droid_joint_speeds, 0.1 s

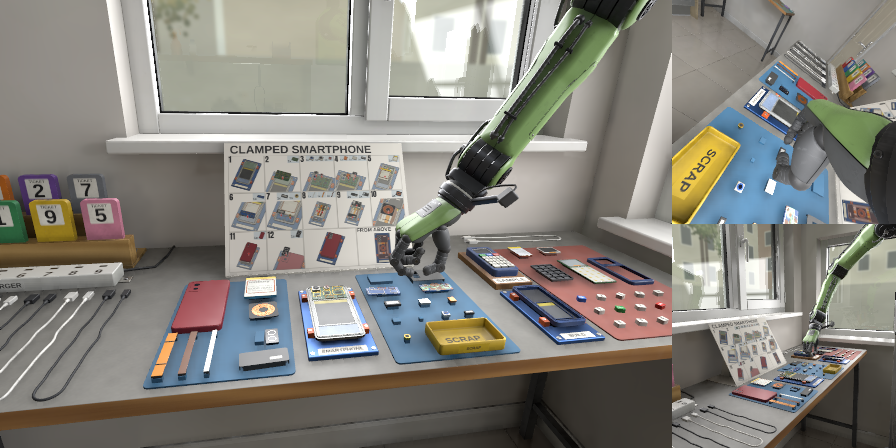R joints -53 49 77 12 49, 136 -483 75, 0 0 -100, 100 0 0, 7, tips 17 31 106, 18 63 108, 6 43 74, -10 40 66. Torso joints 898. Base. Camera 383 94 375, -16 -93 -32, -99 17 2

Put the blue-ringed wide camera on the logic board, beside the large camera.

[-0.01, -0.31, -0.20, 0.21, -0.31, 0.93, 0.000, 0.000, 0.000, 0.000, 0.000, 0.000, 0.000, 0.000, 0.000, 0.000, 0.000, 0.000, 0.000, 0.000, 0.000, 0.00]
